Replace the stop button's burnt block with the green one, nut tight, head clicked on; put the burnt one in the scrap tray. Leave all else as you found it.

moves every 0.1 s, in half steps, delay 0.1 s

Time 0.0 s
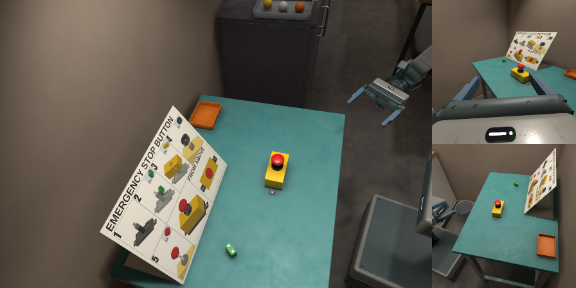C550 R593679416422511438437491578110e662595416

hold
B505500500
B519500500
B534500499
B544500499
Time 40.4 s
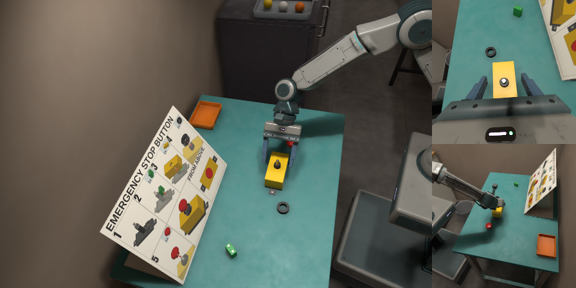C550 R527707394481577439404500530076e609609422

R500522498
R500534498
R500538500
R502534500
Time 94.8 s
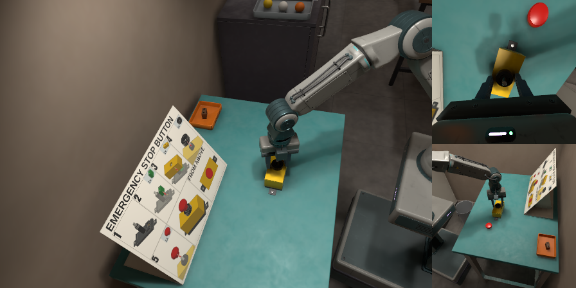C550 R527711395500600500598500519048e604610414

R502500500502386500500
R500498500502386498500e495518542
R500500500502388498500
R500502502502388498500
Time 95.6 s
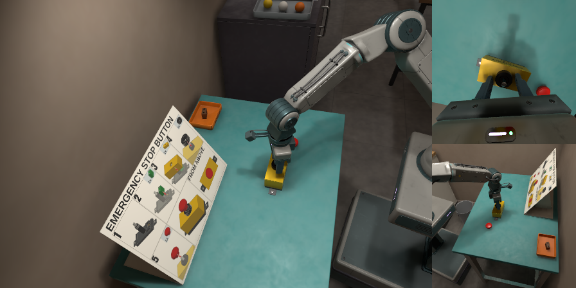C550 R528711395500600500484500599048e602617429

hold
hold
hold
R500500500500500500460
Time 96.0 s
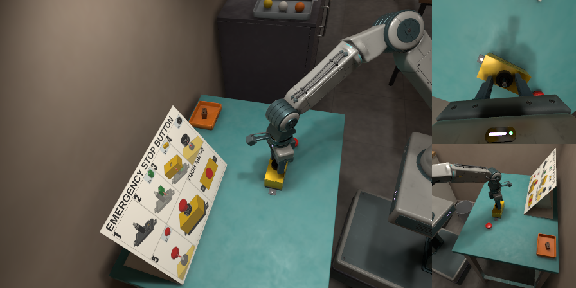C550 R528711395500600500474499597048e602618430

R500500500500500500460
R500500500498500498463
hold
hold
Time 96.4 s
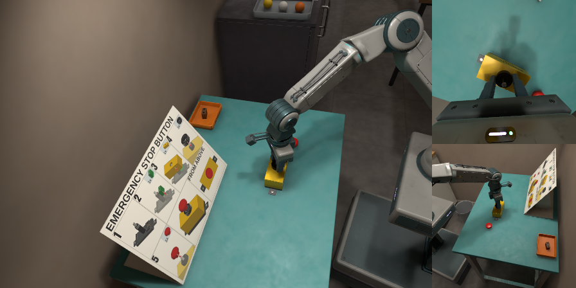C550 R528711395500600500474500597036e602618430

hold
R500500500500532500500
R500500500498566502500
R500500500498592502500
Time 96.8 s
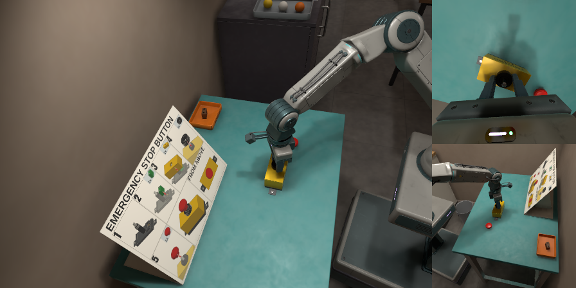C550 R528711395500600500489500599036e602618429

R500500498498606502500
R500500498498612502500
R500500498496614502500
R500500498496614502500
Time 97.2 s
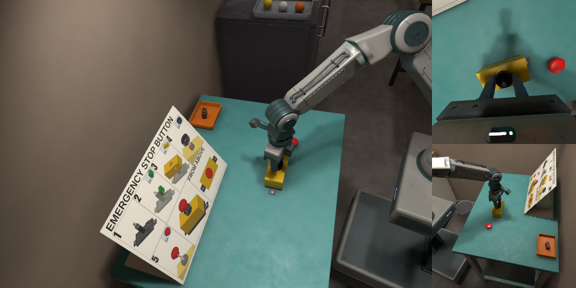C550 R528711396501600501560499580036e603614423

R500500498496614502500
R498500498498614504500
R498500498498614504500
R498500498498614504500
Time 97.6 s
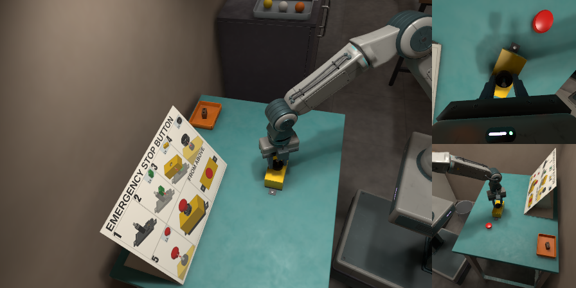C550 R528711396501600500599499511036e603611416

R498500498498612504500
R498500498498612504500
R496500498498614504500
R496500498500614504500
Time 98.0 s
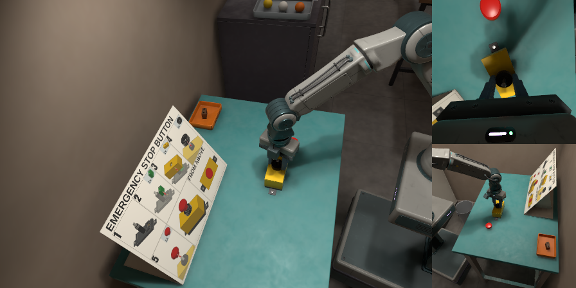C550 R528711396501600500576499435036e604609409

R496500498500614504500
R496500498500614504500
R496500498500614504500
R496500498500614502500
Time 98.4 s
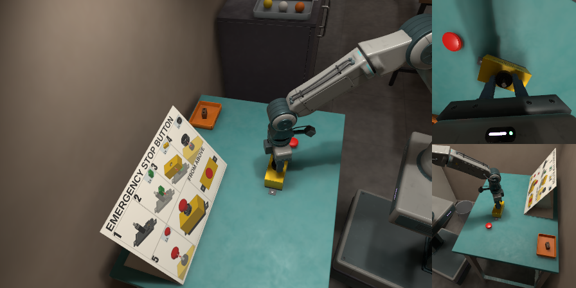C550 R528711396501600500504500400036e604608403

R496500498500614502500
R496500498500614502500
R496500498500614502500
R496500500498614502500
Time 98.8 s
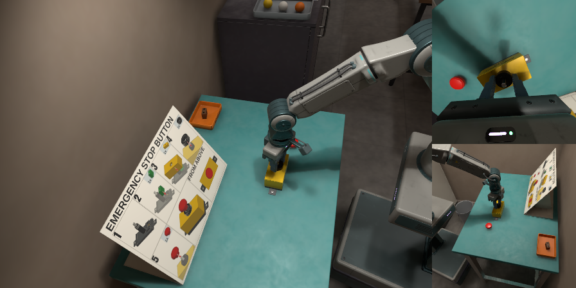C550 R528711395501600500430501429036e604608396

R496502500498612504500
R496502500500612504500
R498502500500614504500
R498502500498614504500
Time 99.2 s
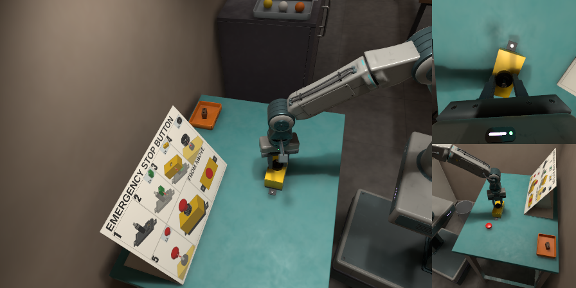C550 R528711396501600500400501502036e604608390

R498502500498614504500
R498502500500614502500
R498502500500614502500
R500502500500614502500
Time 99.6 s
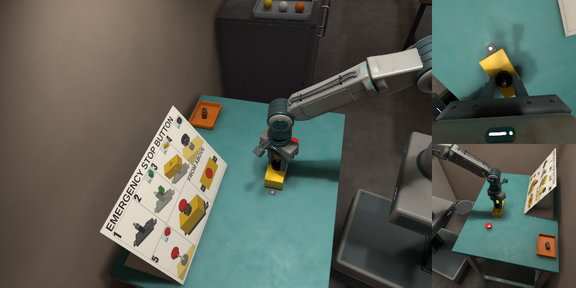C550 R527711396501600500433501574036e603609384

R500504500500614500500
R502504500500596500500
R502504498500570500500
R502502498500540500500e499508480
